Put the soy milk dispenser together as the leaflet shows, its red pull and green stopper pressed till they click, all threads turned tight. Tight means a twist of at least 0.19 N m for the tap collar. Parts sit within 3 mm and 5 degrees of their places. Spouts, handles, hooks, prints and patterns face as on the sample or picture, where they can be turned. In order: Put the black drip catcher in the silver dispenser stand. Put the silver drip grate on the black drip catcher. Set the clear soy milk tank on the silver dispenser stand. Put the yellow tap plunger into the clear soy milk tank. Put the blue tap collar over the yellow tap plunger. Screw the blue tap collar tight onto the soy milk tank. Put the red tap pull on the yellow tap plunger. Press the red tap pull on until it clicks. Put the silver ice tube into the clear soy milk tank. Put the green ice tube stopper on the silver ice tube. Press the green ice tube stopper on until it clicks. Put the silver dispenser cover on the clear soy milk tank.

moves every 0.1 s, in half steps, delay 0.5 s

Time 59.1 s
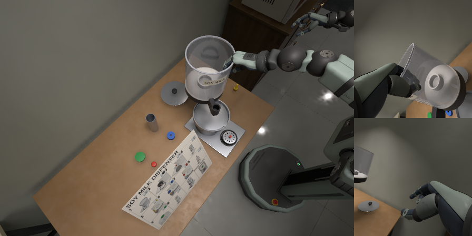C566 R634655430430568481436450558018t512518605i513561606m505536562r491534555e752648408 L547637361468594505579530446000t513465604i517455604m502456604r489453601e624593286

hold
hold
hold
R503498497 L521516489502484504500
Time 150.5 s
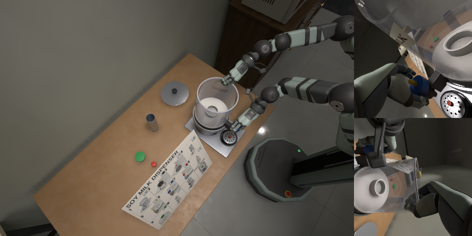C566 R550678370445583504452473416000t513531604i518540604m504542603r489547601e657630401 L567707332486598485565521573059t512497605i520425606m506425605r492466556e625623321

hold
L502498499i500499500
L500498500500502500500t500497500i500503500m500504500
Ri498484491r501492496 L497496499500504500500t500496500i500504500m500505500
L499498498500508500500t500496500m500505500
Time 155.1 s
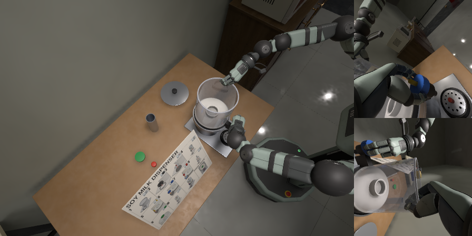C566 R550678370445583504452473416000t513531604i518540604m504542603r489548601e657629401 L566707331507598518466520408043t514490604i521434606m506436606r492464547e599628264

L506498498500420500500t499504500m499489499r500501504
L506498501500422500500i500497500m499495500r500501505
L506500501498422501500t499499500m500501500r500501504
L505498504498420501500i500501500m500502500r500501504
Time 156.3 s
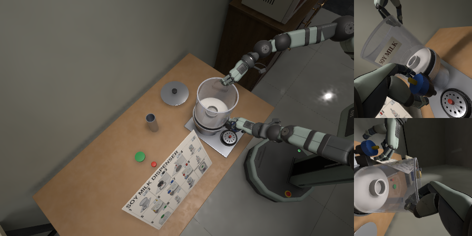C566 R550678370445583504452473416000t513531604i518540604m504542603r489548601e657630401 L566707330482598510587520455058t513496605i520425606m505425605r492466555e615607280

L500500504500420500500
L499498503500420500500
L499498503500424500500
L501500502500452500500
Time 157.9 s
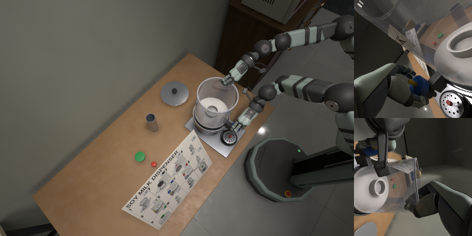C566 R550678370445583504452473417000t513531604i518540604m504542603r489548601e657630401 L567707332486598485565520573054t513494605i520427606m505428605r492466555e625623321

L507500496500580500500i500505500m500499500
L506500498502582499500t500494500i500503500m500502500e479462423
L505500497502584499500t500484498i499507499m500507498r500500498
L503498498502584499500t501475495i499512498m500512497
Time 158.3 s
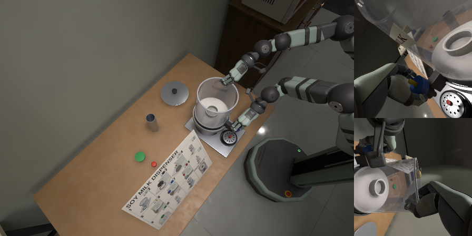C566 R550678370445583504452472417000t513531604i518540604m504542603r489548601e657629401 L567707332484598487577521560045t513490605i520432606m505433605r492466555e625617316

L503498498500580500500t501476494i499514497m500512496r500500497
L501498497501574502500t502475494i499517497m500514496
L500496500501550502500r500500498
L500496500501522502500t501477495i498515497m500513497r500500498
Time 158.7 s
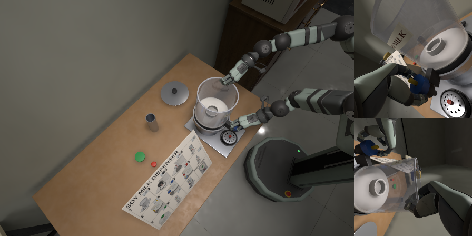C566 R550678370445583504452472417000t513531604i518540604m504542603r489548601e657630401 L567707332480598499598520505043t513490605i520433606m505434605r492466555e621608299

Lt501482497i499512498m500509498r500500498
Lr500500498
Lr500500498
L502498503500506500500i499511498r500499498
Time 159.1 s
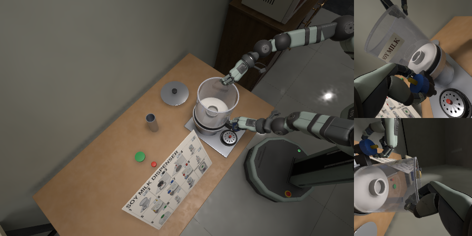C566 R550678370445583504452473416000t513531604i517540604m504542603r489548601e657630401 L567707331482598510586520453040t513487604i520434606m505436605r492466552e614608275

L502498506500516500500t501480496i498512498m500509498
L502498503500534500500t502477495i498513498m500510497r500499499
L503498501500554500500t502474494i499514497m500511497r500499499
L502498499503568501500i499513497
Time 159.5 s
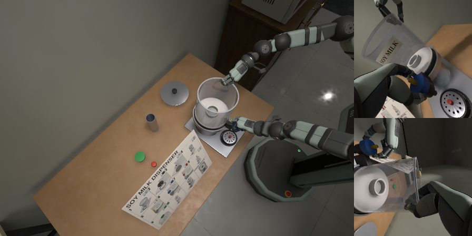C566 R550678370445583504452473416000t513531604i517540604m504542603r489548601e657630401 L567707331483598511583520448040t513488605i520434606m505436605r492466550e613608273

L501496497503570501500t502481497i499510498m501508498
L502496499501570502500
L503496501501570502500
L501496502501570502500
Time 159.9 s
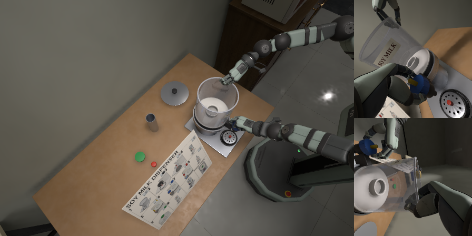C566 R550678371445583504452473417000t512531604i517539604m504542603r489548601e657630401 L567707332486598513572519434040t512488605i520435606m504437605r492465548e611611264

L500498500501570502500
L501498502501568502500
L502498503500566500500
L504498502500546500500
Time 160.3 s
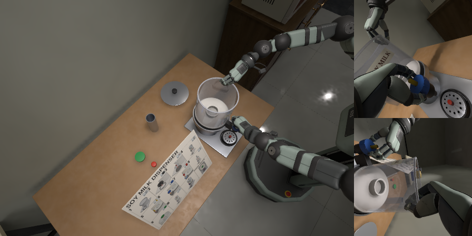C566 R550678370445583504452473416000t512531604i517539604m504542603r489548601e657630401 L567707331494598519529520406040t512489605i520435605m505437605r492464547e606618257

Lt501478495i499512498m499509497
Lt501480497i499510499m499508498
L504496500502500499500i499510498m500508498
hold
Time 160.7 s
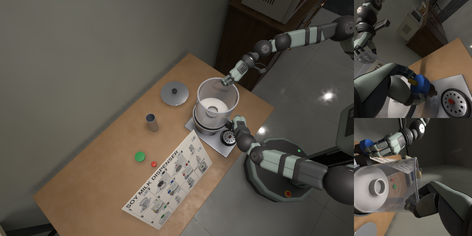C566 R550678370445583504452473416000t513531604i517540604m504542603r489548601e657630401 L566707332505598519473520406040t513489605i520435605m505437605r492464547e600626262

hold
hold
hold
hold
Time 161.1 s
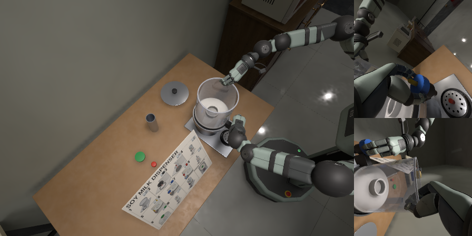C566 R550678370445583504452473416000t513531604i517540604m504542603r489548601e657629401 L567707332507598519465520408040t513489605i520435606m504437605r492464547e599628263

L504496502
L505496504
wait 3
Lt500488498i500506499m500505498
Lt500498500i500501500m500501500
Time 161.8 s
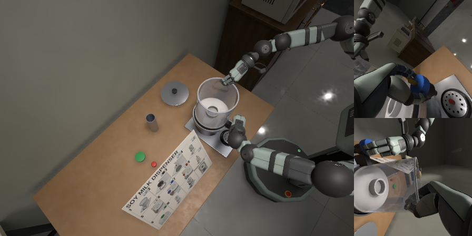C566 R550678370445583504452473416000t513531604i517540604m504542603r489548601e657630401 L567707332507598519466520408040t513489605i520435605m505437605r492464547e599628263

L504498500500498500500t500501500i500499500m500499500
L504498500500496500500
L504498500502490499500t500499500i500499500m500499500
L504498500502480499500t501500500i500499500m500499500
L503498498502454499500t501503500i500496500m500496500
L505498497500432500500t500507500i500493500m500491500r500501503
L507498496500422500500t500507500i500493500m500491500r500501504e528466470
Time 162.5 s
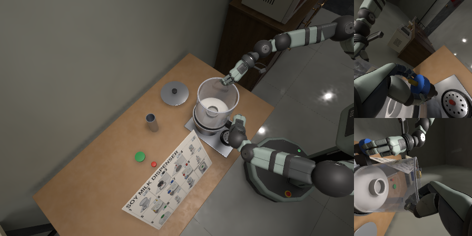C566 R550678370445583504452473416000t513531604i517539604m504542603r489548601e657630401 L567707332507598519467520408044t513491605i520434605m505436605r492464547e600627263

L506498498500418500500t499503500r500501505e525470484
L504500500500418500500t500499500r500501505
L504500500498420501500
L504498502497420499500
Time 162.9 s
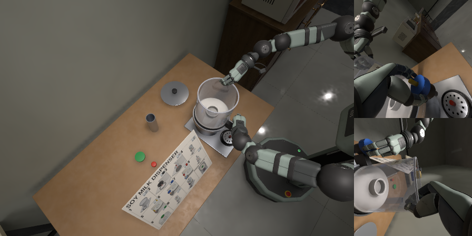C566 R550678370445583504452473416000t513531604i517540604m504542603r489548601e657630401 L567707332502598521491521403048t513493605i520431605m505433605r492464547e604622258

L505498504499420498500r500500501
L505498504500424500500r500500501
L502500503498426501500
L500498504498422501500e535498637
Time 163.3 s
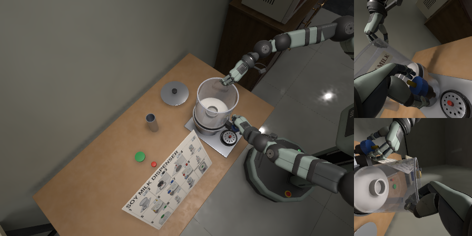C566 R550678370445583504452473416000t513531604i518540604m504542603r489548601e657630401 L567707331490598519549521415059t513497605i520425605m505425605r492466554e609614258

L499496506501420502500
L500498504501442502500
L503498501501474502500
hold
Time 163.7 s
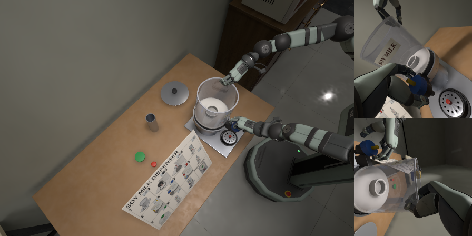C566 R550678370445583504452473416000t513531604i518540604m504542603r489548601e657630401 L568707331483598509587520456058t513496605i520425605m505425605r492466555e616607282

hold
hold
L501500502
hold
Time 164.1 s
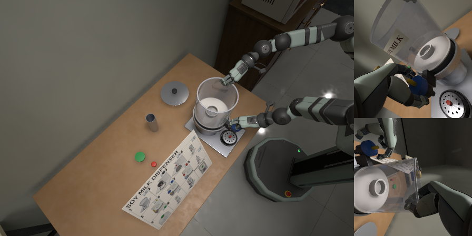C566 R550678370445583504452472417000t513531604i518540604m504542603r489548601e657630401 L567707332479598501598521501058t513496605i520425605m505425605r492466555e621609300

Lt500499500i500502500m500502500
L497500499499502498500t500497500i500505500m500505500
L494500499499504498500
L496500498500508500500t500496500i500505500m500505500
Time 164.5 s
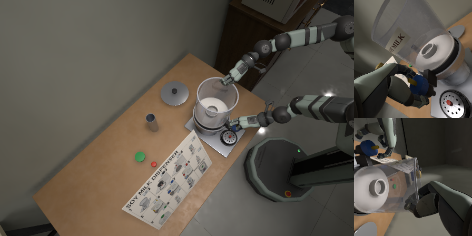C566 R550678370445583504452473417000t513531604i518540604m504542603r489548601e657630401 L567707332479598501598521501058t513496605i520425605m505425605r492466555e621609300

L499500498501512502500i500505500m500505500
L502498499500518500500t499497500i500505500m500505500
L503498498500526500500t499501500i500505500m500505500
L503498498500532500500i500505500m500505500
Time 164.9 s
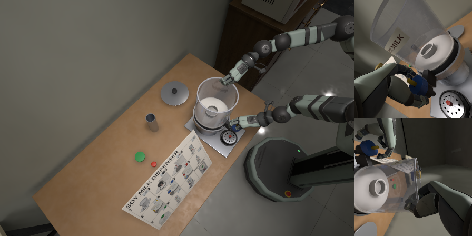C566 R550678370445583504452473417000t513531604i518540604m504542603r489548601e657630401 L567707332480598500598520500054t513495605i520429605m505428605r492466555e621609299

L501500497500536500500i500505500m500501500
L503500498500538500500t500493500i500503500m500503499
L504498500500540500500t501483498i499507498m500507497r500500498
L504498500502540499500t502474495i499512497m500512496
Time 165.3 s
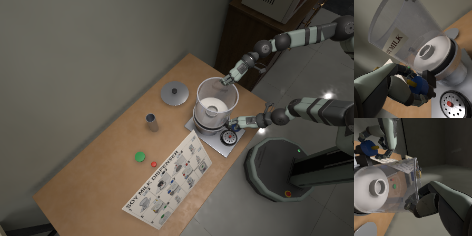C566 R550678370445583504452472417000t513531604i518540604m504542603r489548601e657630401 L566707332480598503597520489046t513492605i520434605m505434605r492466555e619608294

L502498499503536501500t502475495i499513497r500500497
L502496499501526502500t501473494i498515496m500514496
L503496501498518501500t501474495i498515497r500500498
Rm501485488r501494497 L504496502500514500500r500500498
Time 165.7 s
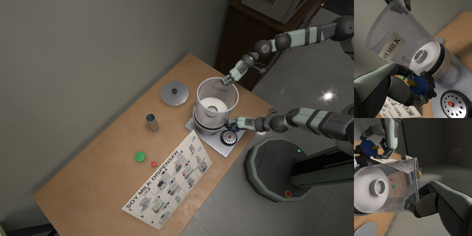C566 R550678370445583504452473417000t513531604i518540604m504542603r489548601e657630401 L566707332482598508589520459043t513492605i520437606m505437605r492466555e615608280

L503496501501512502500r500500498
L503498501501512502500
L503498501500516500500r500500498
L503498501500526500500
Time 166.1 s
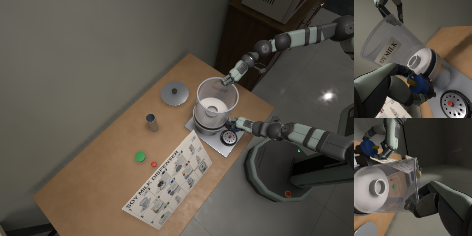C566 R550678370445583504452473417000t513531604i518540604m504542603r489548601e657630401 L566707332484598512580520443041t513490605i520437605m505437605r492466552e612610270

L502498499500534500500
L502496499500538500500r500499498
L502498499501540502500
L501498502503540501500
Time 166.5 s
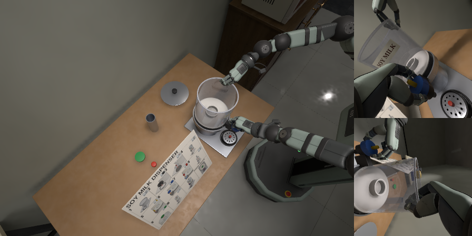C566 R550678370445583504452473417000t513531604i518540604m504542603r490548601e657630401 L566707332485598514574520436041t513491605i520438605m505438605r492466550e611611266

L501496502500538500500
L501496502500538500500t501473494r500499499
L501498502501538502500
L502498499501538502500
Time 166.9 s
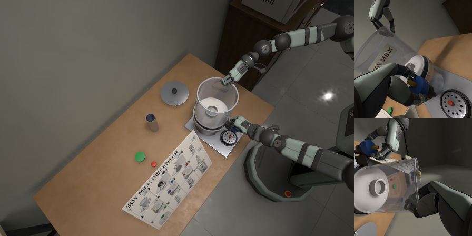C566 R550678370445583504452473417000t513531604i518540604m504542603r490548601e657630401 L566708332490598517555520419041t513491605i520438605m505438605r492466548e609615259

L502496499500538500500
L500498500502538499500
L501498502502538499500
L501496502500538500500
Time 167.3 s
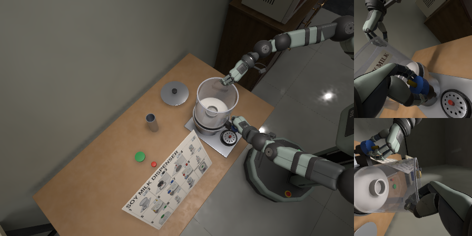C566 R550678370445583504452473417000t513531604i518540604m504542603r490548601e657630401 L566708332495598519529520406041t513491605i520438605m505438605r492465547e606619257

L501498502501538502500
L500498500501538502500
L500498500500534500500
L501498502500522500500
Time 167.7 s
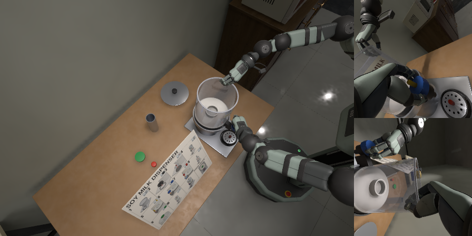C566 R550678370445583504452473417000t513531604i518540604m504542603r490548601e657630401 L566708332501598521501521402041t513491604i520438605m505438605r492464546e603623259

L501498502500512500500
hold
hold
Lt500475496i499513497m500511497
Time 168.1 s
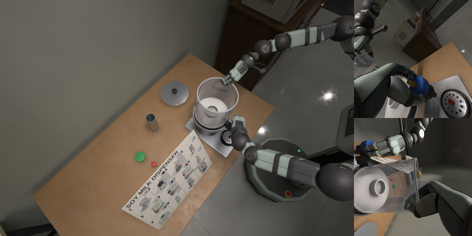C566 R550678370445583504452473417000t513531604i518540604m504542603r490548601e657630401 L566708332507598519473520406041t513491604i520438605m505438605r492464546e599628263

L503500501502498499500t500489499i499506499m500505499
L503500501502496499500t500501500i499500500m499500500
L502500499500496500500i500499500m500499500
L502500499501490502500i500499500
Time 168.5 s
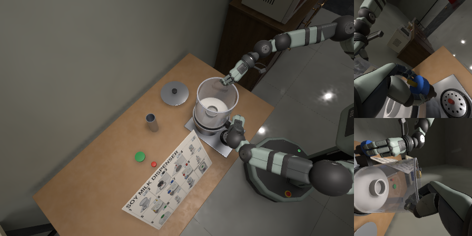C566 R550678370445583504452473417000t513531604i518540604m504542603r490548601e657630401 L566708332509598518465520409041t513491604i520438606m505438605r492464546e599629264

Rm501485489r500495498 L503500501502480503500t499500500i500499500m500499500
L504500500501454502500t500501500i500498500m500498500
L506498498500430500500t500504500i500494500m500493500r500501501
L508498497500420500500t500507500i500490500m500490500r500501504
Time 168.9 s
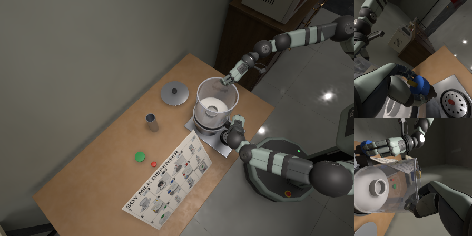C566 R550678370445583504452473417000t513531604i518540604m504542603r490548601e657630401 L566708332508598519467521408044t513493604i520436606m505437605r492464546e599629263

L506498498500418500500t500504500r500501504e525468484
L503498501500418500500t500501500m500495500r500501505
L503498501500420500500t500497500r500501505
L504498502500420500500r500501504
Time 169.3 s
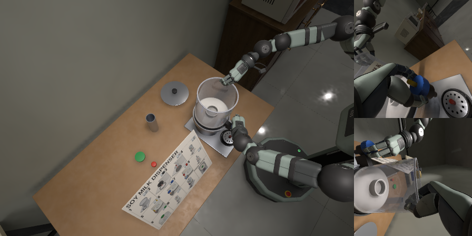C566 R550678370445583504452473417000t513531604i518540604m504542603r489548601e657630401 L566708332501598521499521402049t513495604i520434606m505434605r492464547e603623259

L504498502498422501500r500500503
L504498502498424501500
L502498503500424500500
L500498504500422500500
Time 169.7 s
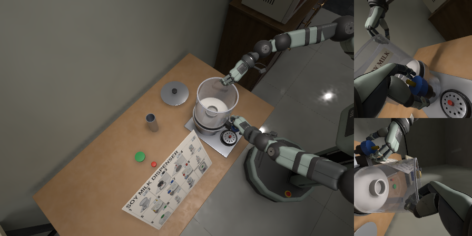C566 R550678370445583504452473417000t513531604i518540604m504542603r489548601e657630401 L566708331489598518555521419060t513498604i520425606m505426605r492466552e609615259

L500498504500420500500
L499496503501442502500
L501498502501474502500
hold
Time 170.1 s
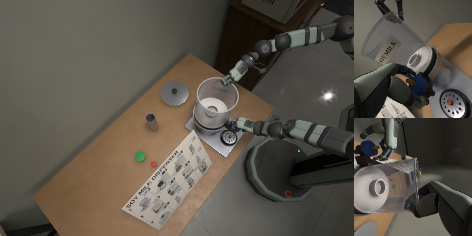C566 R550678370445583504452473417000t513531604i518540604m504542603r489548601e657630401 L567708332481598507593520469058t513496604i520425606m505426605r492466555e615607282

hold
hold
hold
hold
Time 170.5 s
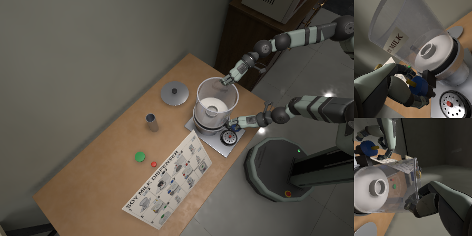C566 R550678370445583504452472417000t513531604i518540604m504542603r489548601e657630401 L566707332479598501598521501058t513496604i520425606m505426605r492466555e621609300

L501500497
L500500496
hold
L503500498
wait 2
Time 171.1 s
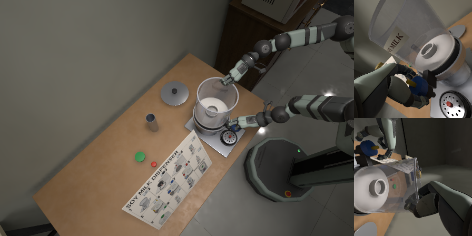C566 R550678370445583504452473417000t513531604i518540604m504542603r489548601e657630401 L566708332479598501598521502058t513496604i520425606m505426605r492466555e621609301

L502496499499502498500t500497500i500501500m500502500
L502496499499504498500t500495500i500504500m500505500
L502496499500506500500t500495500
L502498499501510502500t500495500i500504500m500505500
L502498499501518502500t500495500i500504500m500505500
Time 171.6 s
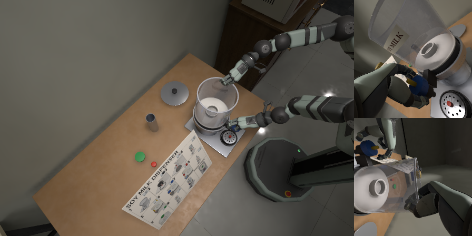C566 R550678370445583504452473417000t513531604i518540604m504542603r489548601e657630401 L566708332479598501598521502058t513496604i520425606m505426605r492466555e621609301

L503498498500524500500t499500500i500504500m500505500
L502498496500530500500i500504500m500505500e478498450
L502498499500536500500i500505500m500501500
L502500499500538500500t500501500i500505500
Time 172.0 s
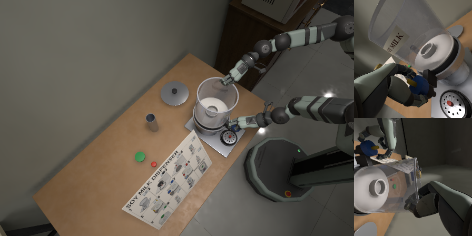C566 R550678370445583504452473417000t513531604i518540604m504542603r489548601e657630401 L566708332479598501598521497050t513492605i520429606m505430605r492466555e621609299

L502498499500540500500i500503500
L504498500500540500500t501490499i499505499m500506498r500500499
L504498500502538499500t501480497i499509498m500510497r500500497
L502498499500538500500t502473495i499514497m500513496
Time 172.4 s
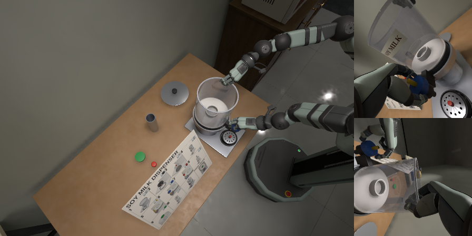C566 R550678370445583504452473417000t513531604i518540604m504542603r489548601e657630401 L566707331480598506595521475045t513492605i520434606m505435606r492466555e617607288

Rm501486490 L502498499501538502500
L503498501501530502500t501473495i499515497m500513497r500500498
L503498501500520500500i498515497r500500498
L503498501500514500500r500500498
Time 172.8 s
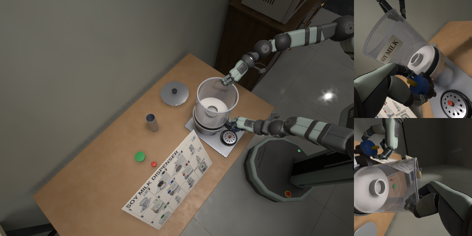C566 R550678370445583504452473417000t513531604i518540604m504542603r489548601e657630401 L566708331483598511584520449042t513490604i520435605m505436605r492466554e613609273

L503498501501512502500
L503498501501512502500m500513496r500500498
L503498501500514500500
L503498501500524500500
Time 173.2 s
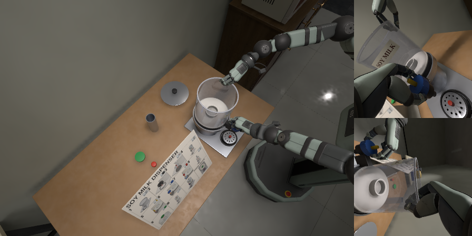C566 R550678370445583504452473417000t513531604i518540604m504542603r489548601e657630401 L566708331486598515570520431041t513489605i520436605m505437605r492466551e610612264

L503498501501534502500t502473494r500499498
L502498499501538502500
L502498499500538500500
L502498499500538500500
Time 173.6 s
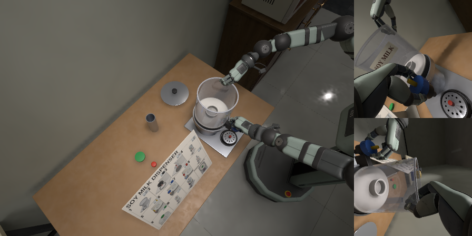C566 R550678370445583504452473417000t513531604i518540604m504542603r489548601e657630401 L566708331488598516563520425041t512490605i520436605m505437605r492466549e609613261

L503498501503538501500r499499499
L503498501503538501500
L502498499500540500500
L502498499500538500500
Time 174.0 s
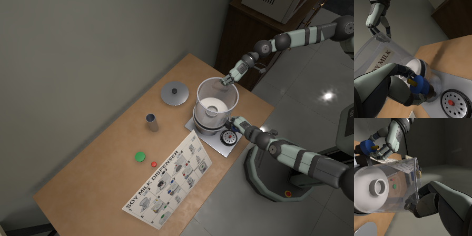C566 R550678370445583504452473417000t513531604i518540604m504542603r489548601e657630401 L566708331493598518538520410040t512489605i520436605m505437605r492465547e608617257

L503498501500538500500
L503498501500538500500
L503498501503538501500
L503498501503540501500
